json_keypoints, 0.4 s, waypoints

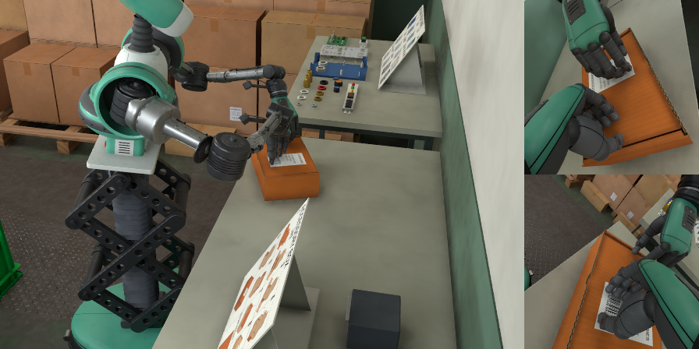R 414 34 97, -1 0 -100, 3 100 0, 31, tips 15 24 124, 21 70 125, 4 69 125, -12 70 121, -27 73 109. L 447 167 99, 0 1 -100, -31 95 1, 19, tips 15 -30 124, 21 -65 125, 4 -64 125, -12 -64 122, -27 -66 110. Base. Camera 319 -1659 993, 3 87 -49, 100 -3 2
{"right": {"points": [415.7, 34.4, 217.1, 413.4, 8.8, 97.2, 414.9, 59.6, 97.1], "thumb": [15.0, 23.7, 124.0], "index": [20.9, 69.6, 125.2], "middle": [3.8, 69.3, 124.7], "ring": [-12.4, 70.4, 121.3], "little": [-27.1, 73.1, 109.2]}, "left": {"points": [446.4, 165.5, 218.5, 440.6, 185.3, 98.7, 452.7, 148.2, 98.3], "thumb": [15.0, -30.2, 124.0], "index": [21.0, -64.7, 125.5], "middle": [3.7, -63.9, 125.2], "ring": [-12.0, -64.3, 122.0], "little": [-27.1, -65.9, 109.6]}, "base": [0.0, 0.0, 0.000]}

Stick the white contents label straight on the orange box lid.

{"right": {"points": [430.5, 36.1, 211.5, 427.5, 9.3, 91.8, 429.2, 60.9, 91.3], "thumb": [14.8, 24.3, 124.4], "index": [20.9, 69.4, 125.4], "middle": [3.6, 70.3, 125.6], "ring": [-12.4, 70.4, 121.4], "little": [-27.1, 73.0, 109.2]}, "left": {"points": [447.7, 165.3, 212.6, 440.4, 187.4, 93.0, 453.5, 147.4, 92.2], "thumb": [14.8, -30.0, 124.6], "index": [21.2, -65.7, 126.6], "middle": [4.1, -66.9, 126.7], "little": [-27.0, -66.1, 109.6]}, "base": [0.0, 0.1, 0.000]}
